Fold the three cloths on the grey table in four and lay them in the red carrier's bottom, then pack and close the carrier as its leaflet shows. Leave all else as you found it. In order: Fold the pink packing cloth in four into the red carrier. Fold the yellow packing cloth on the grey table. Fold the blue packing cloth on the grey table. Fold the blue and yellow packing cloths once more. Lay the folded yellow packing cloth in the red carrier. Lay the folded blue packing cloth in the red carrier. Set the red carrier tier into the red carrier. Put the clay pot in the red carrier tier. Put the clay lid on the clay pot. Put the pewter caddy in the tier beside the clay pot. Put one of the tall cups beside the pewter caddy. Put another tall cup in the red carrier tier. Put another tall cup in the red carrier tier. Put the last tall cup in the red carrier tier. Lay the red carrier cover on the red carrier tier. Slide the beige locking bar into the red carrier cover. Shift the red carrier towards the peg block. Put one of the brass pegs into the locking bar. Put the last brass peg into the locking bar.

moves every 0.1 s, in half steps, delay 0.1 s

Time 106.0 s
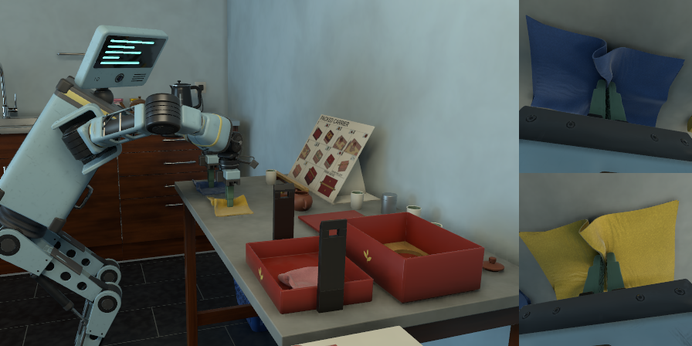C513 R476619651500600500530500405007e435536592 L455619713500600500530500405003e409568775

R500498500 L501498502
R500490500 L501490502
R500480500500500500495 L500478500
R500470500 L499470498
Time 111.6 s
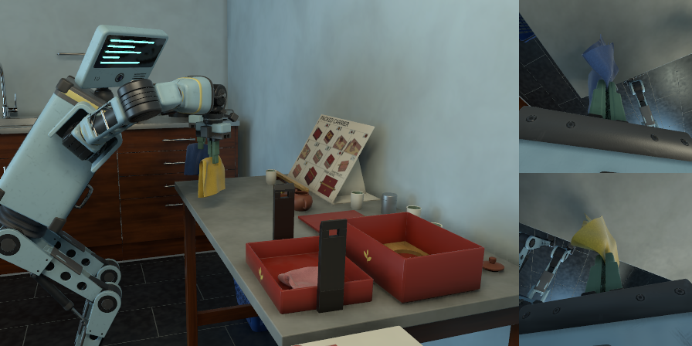C513 R464580645500600499583500444003e422526580 L446581713500600500463500407003e406543777

R485492495500470500500 L490492499500530500500e492472503
R487492494500470500500 L492492498501530502500
R487490494500470500500 L493492500500530500500
R486492497500470500500 L493494500500530500500
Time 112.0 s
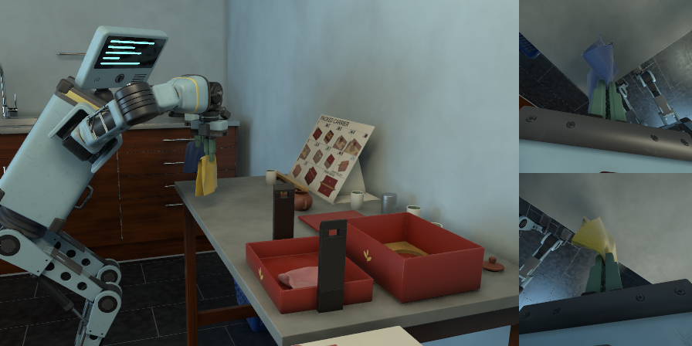C513 R461578643500600500593500465003e420527577 L444579713500600500443500418003e405540778

R486492497500470500500 L491492501500528500500
R485492495500470500500 L490492499500530500500
R485492495500470500500 L493492500500530500500
R486492497500470500500 L493492500500530500500e498494501
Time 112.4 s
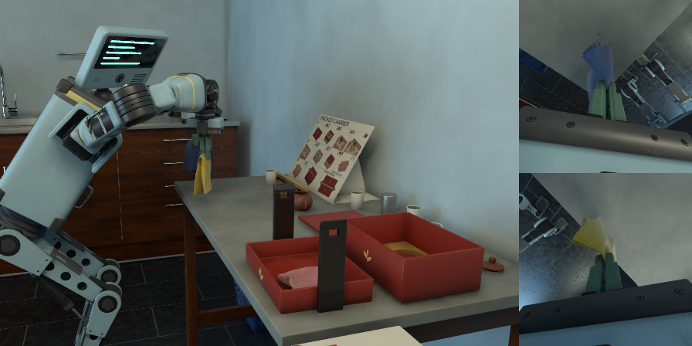C513 R458577643500600500599500486003e419528576 L443578713500600500426500433003e405540778

R486492497498472501500 L492492498500530500500e494480502
R485492495500472500500 L490492499500530500500e492476503
R485492495500470500500 L490494499500530500500e493484504
R485492495500470500500 L493494500500530500500
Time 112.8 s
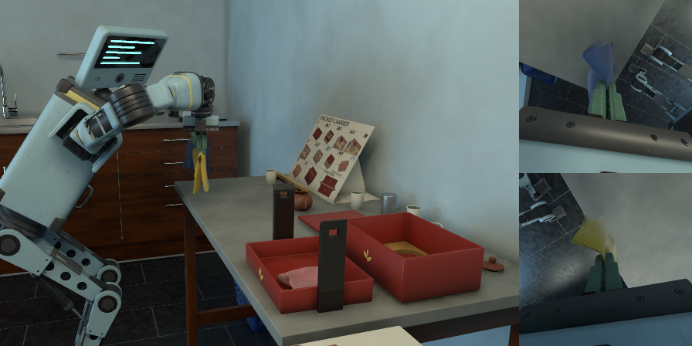C513 R455575642500600500600500508003e418528574 L441576713500600500413500451003e404537779

R488492496500470500500 L493492500500528500500
R491492496499476498500 L493494500500522500500
R492494498499484498500 L494496499500516500500
R494498499500490500500 L497498499501510502500
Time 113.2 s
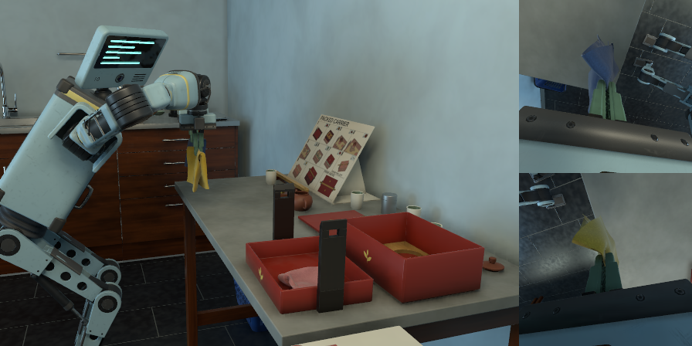C513 R452573641501600499596499527003e416529573 L439575713500600500405500468003e404536779

hold
hold
hold
hold
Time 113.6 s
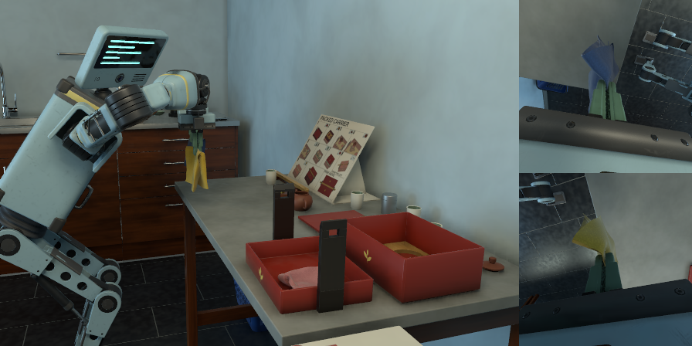C513 R452573641501600500595500530003e416529572 L439575713500600501404500471003e404536779

hold
hold
B500497500
B501494500
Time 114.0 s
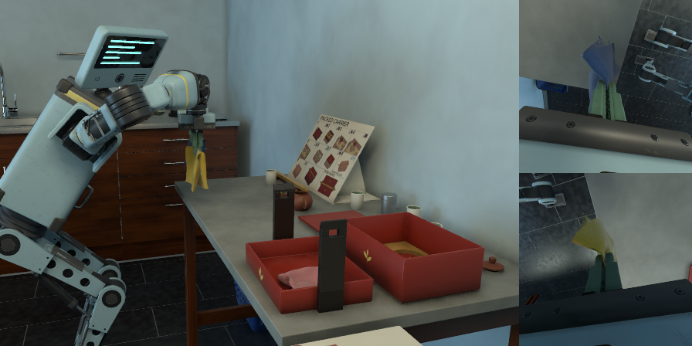C513 R452573641501600500595500530003e416529572 L439575713500600501404500471003e404536779

B501492500
B501490500
B501487500
B502484500
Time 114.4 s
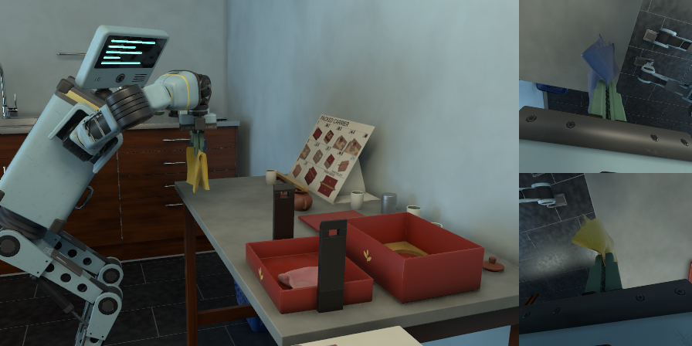C513 R453573637501600500595500530003e417529569 L441575709500600501404500471003e405536776

B502482500
B503480500
B503478500
B503476500
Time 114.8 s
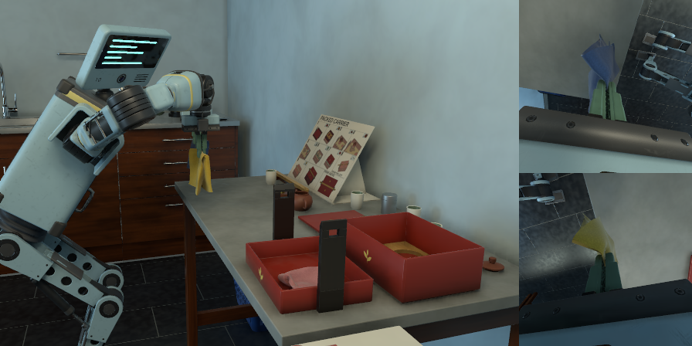C513 R457573629501600500595500530003e421529560 L444575700500600501404500471003e409536767

B503474500
B503472500
B503470501
L500500500 B504468501
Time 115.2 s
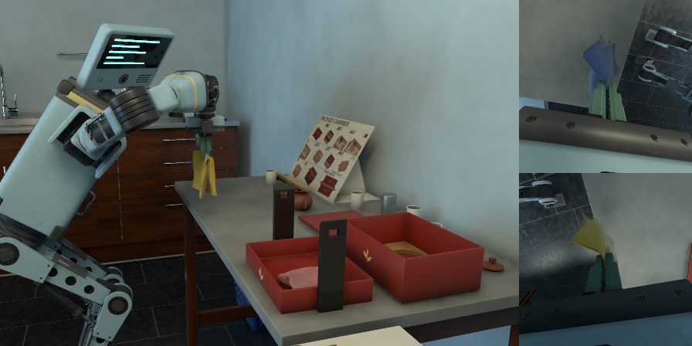C513 R461573619501600500595500530003e425529552 L448575691500600501404500471003e412536759

B504466500
B504465500
B504465500
B504464500
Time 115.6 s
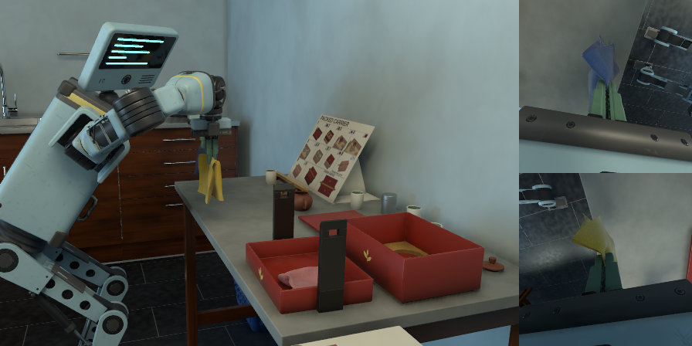C513 R467573605501600500595500530003e431529539 L454575677500600501404500470003e418536745

B504462500
B504461500
B505461500
B505460500
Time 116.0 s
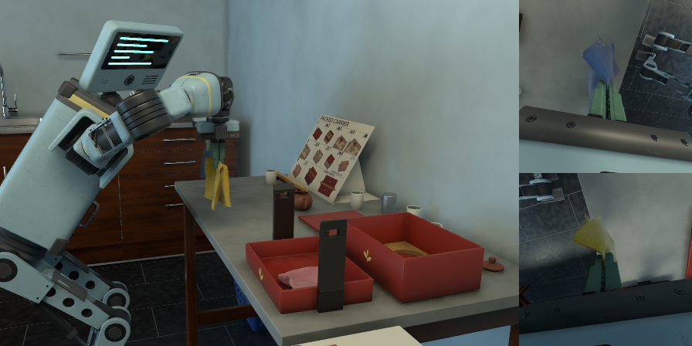C513 R474573588501600500595500530003e439529519 L461575660500600501404500470003e426536726

B505460500
B504460500
B504460500
B505460501
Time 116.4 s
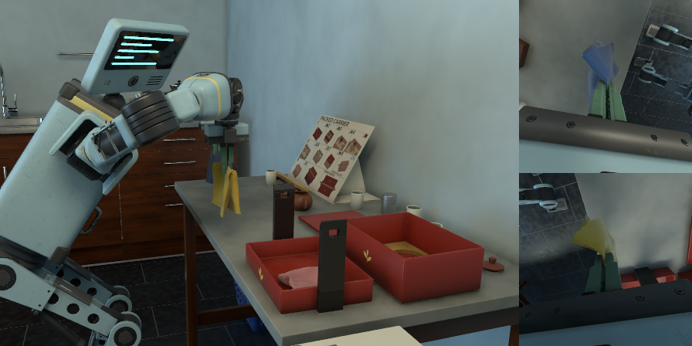C513 R480573574500600500595500530003e444529507 L467575646500600501404500470003e431536714

B505460501
B505460500
B504461500
B504462500
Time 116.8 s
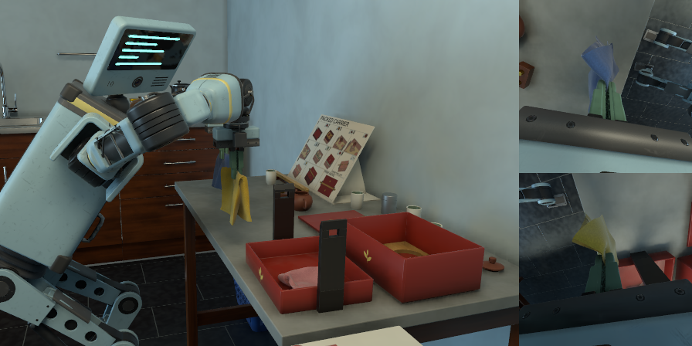C513 R487573558500600500595500530003e451529491 L474575630500600501404500470003e438536698

B504463500
B504464500
B504466500
B504467500
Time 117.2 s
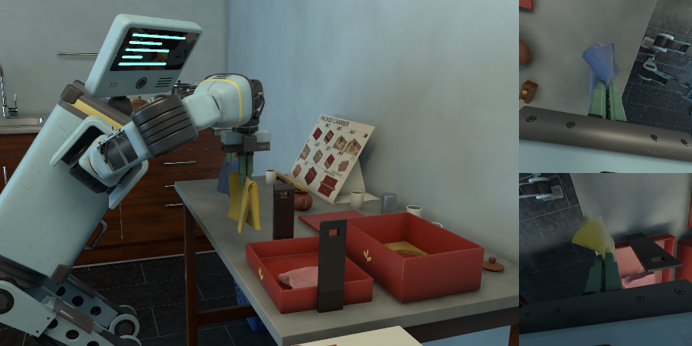C513 R493573543500600500595500530003e457529476 L480575615500600501405500470003e444536683

B504468500
B504469500
B503472500
B503474500
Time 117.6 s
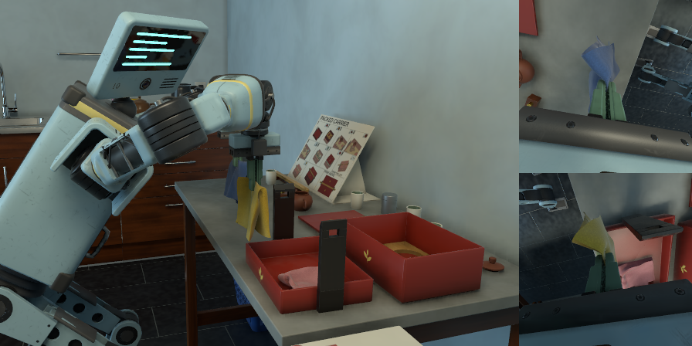C513 R499573530500600500595500530003e463529463 L486575602500600501405500470003e450536670

B503475501
B503477501
B502479500
B502482500
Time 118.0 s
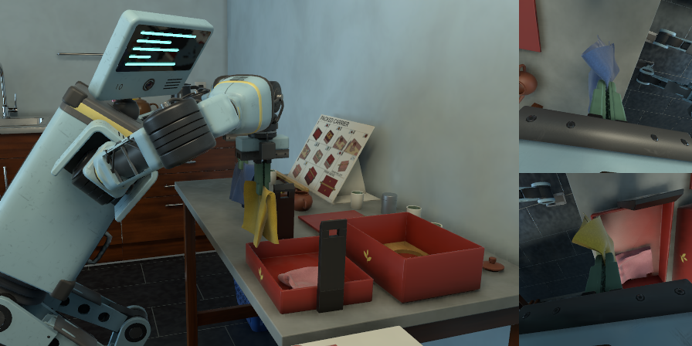C513 R503573521500600500595500530003e467529454 L490575593500600501405500470003e454536660

B502485500
B502487500
B501489500
B501491500
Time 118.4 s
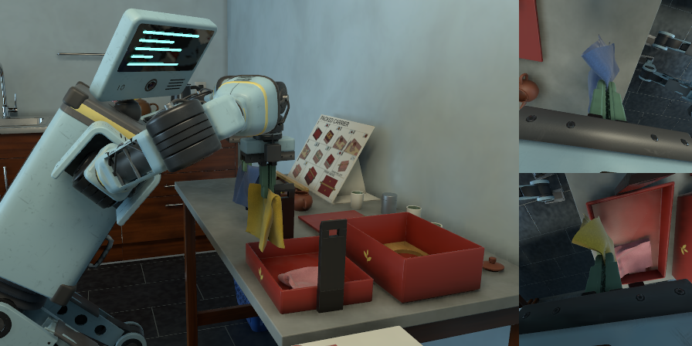C513 R506573515500600500595500530003e470529446 L493575586500600501405500470003e457536653

B501494500
B500496500
hold
hold
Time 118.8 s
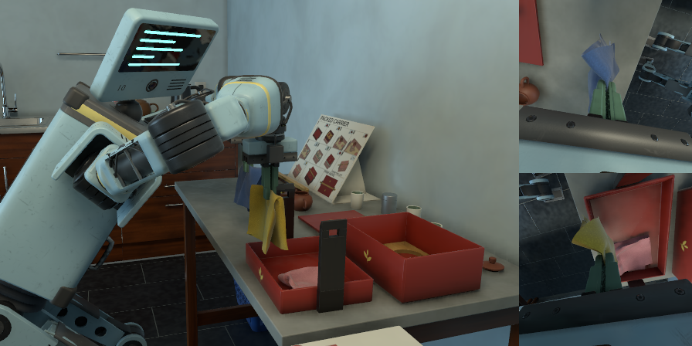C513 R506573513500600500595500530003e471529444 L494575585500600501405500470003e458536651

hold
hold
hold
hold
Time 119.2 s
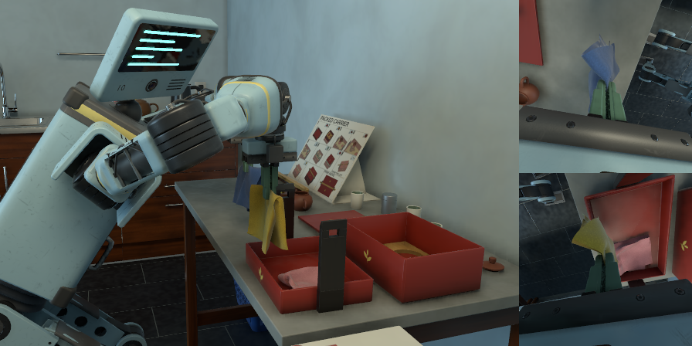C513 R506573513501600500595500530003e471529444 L493575585500600501405500470003e458536651

hold
hold
hold
hold
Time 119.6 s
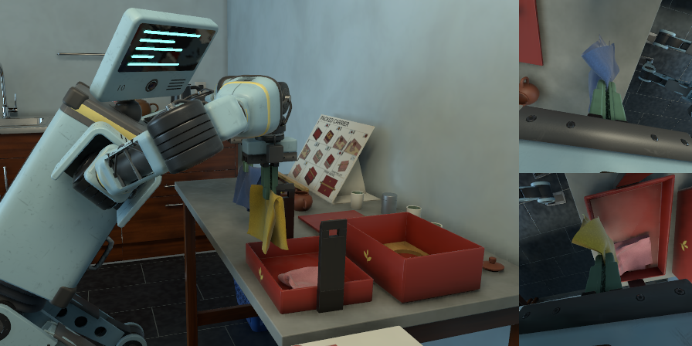C513 R506573513501600500595500530003e471529444 L493575585500600501405500470003e458536651

hold
hold
hold
hold
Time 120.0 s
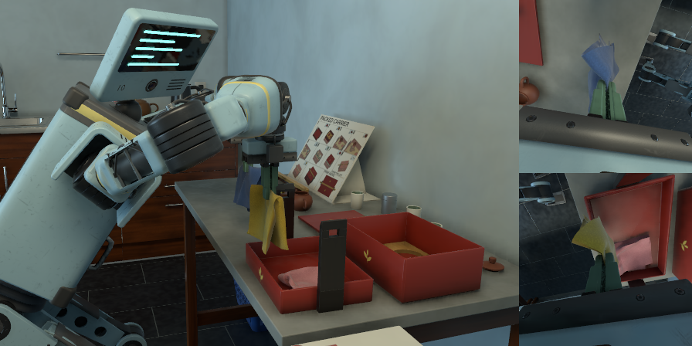C513 R506573513501600500595500530003e471529444 L493575585500600501405500470003e458536651

hold
hold
hold
hold
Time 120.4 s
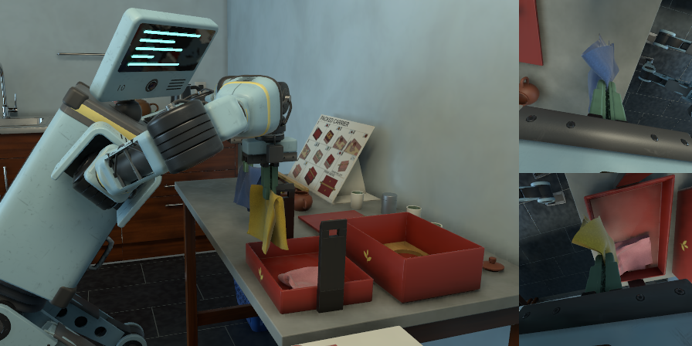C513 R506573513501600500595500530003e471529444 L493575585500600501405500470003e458536651

hold
hold
hold
hold
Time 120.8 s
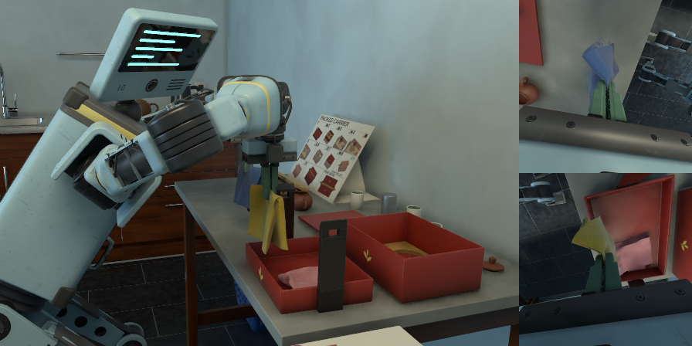C513 R506573513501600500595500530003e471529444 L493575585500600501405500470003e458536651

hold
hold
hold
hold
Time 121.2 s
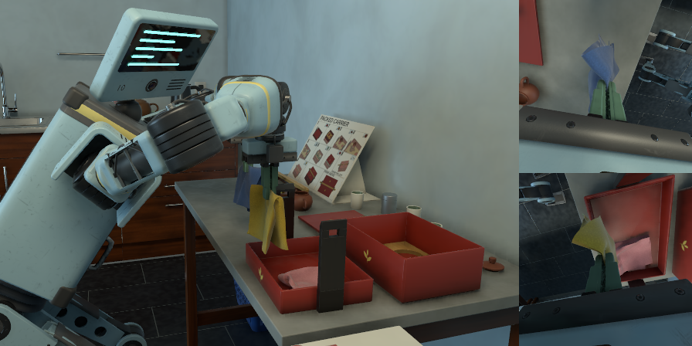C513 R506573513501600500595500530003e471529444 L493575585500600501405500470003e458536651

hold
hold
hold
hold
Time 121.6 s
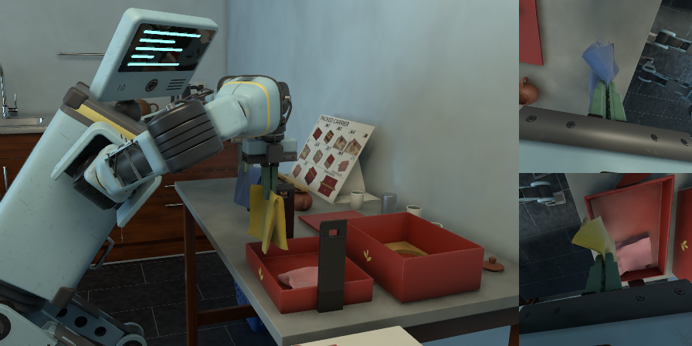C513 R506573513501600500595500530003e471529444 L493575585500600501405500470003e458536651

hold
hold
hold
hold
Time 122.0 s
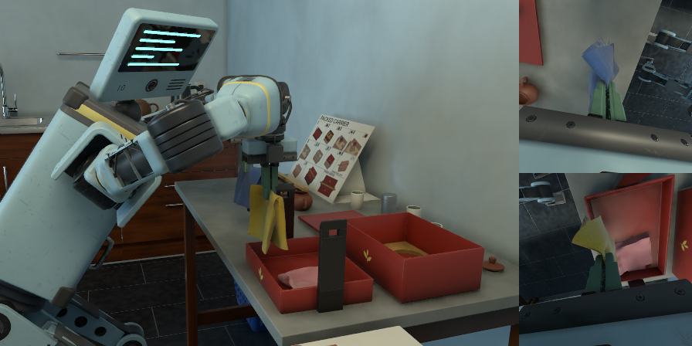C513 R506573513501600500595500530003e471529444 L493575585500600501405500470003e458536651

hold
hold
hold
hold
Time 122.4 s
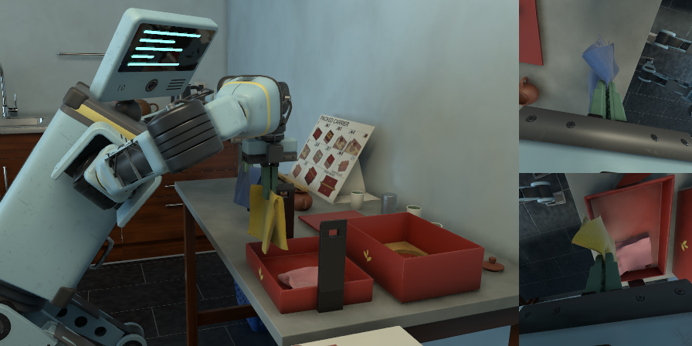C513 R506573513501600500595500530003e471529444 L493575585500600501405500470003e458536651

hold
hold
hold
hold
